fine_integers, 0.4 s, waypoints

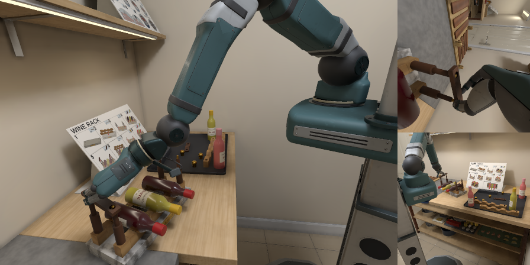R 431 580 181, 76 22 -61, -27 96 1, 10, tips 16 29 124, 16 64 125, 6 45 64. Base. Camera -11 713 462, 62 -71 -34, -77 -64 -4
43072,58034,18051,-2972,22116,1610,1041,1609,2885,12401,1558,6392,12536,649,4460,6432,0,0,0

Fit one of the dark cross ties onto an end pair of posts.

43196,58085,17051,-2106,23749,1130,0,1669,3421,12286,1617,5899,12419,647,4467,6456,3,1,0
